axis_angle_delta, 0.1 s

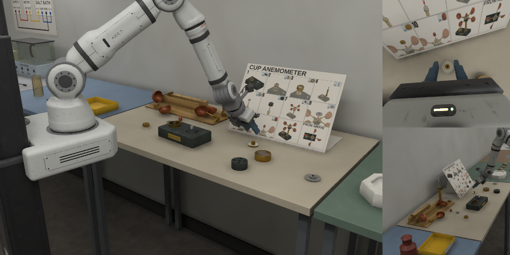R 662 -229 70, 65 0 -76, 0 -100 0, 38. Base. Camera -394 -1187 594, 58 74 -34, 78 -63 -2

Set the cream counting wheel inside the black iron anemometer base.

position: 0.2 0.0 -0.8; rotation: 0.00 0.02 -1.00 0.5
base: 0.0 0.0 0.0
